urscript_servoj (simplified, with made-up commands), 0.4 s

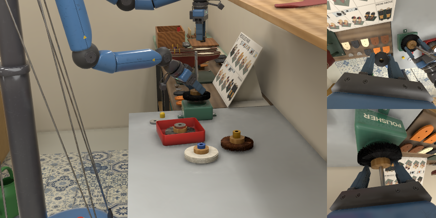R joints -14 4 84 0 -42 0, 599 -85 123, 69 17 -70, -24 97 0, 68. L joints -13 49 56 0 -106 160, 680 77 308, 0 0 -100, -54 -84 0, 38. Torso joints 826. Base. Camera -57 -1913 682, 25 91 -32, 96 -28 -4
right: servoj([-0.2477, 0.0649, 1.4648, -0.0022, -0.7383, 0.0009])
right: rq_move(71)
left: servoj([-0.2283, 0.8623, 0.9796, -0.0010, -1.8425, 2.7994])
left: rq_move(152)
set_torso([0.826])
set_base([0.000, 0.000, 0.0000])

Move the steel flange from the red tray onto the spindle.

right: servoj([-0.2416, -0.0841, 1.6786, -0.0047, -0.8038, 0.0045])
left: servoj([-0.2290, 0.8598, 0.9865, -0.0013, -1.8464, 2.8000])
left: rq_move(178)
set_base([0.000, 0.000, 0.0002])
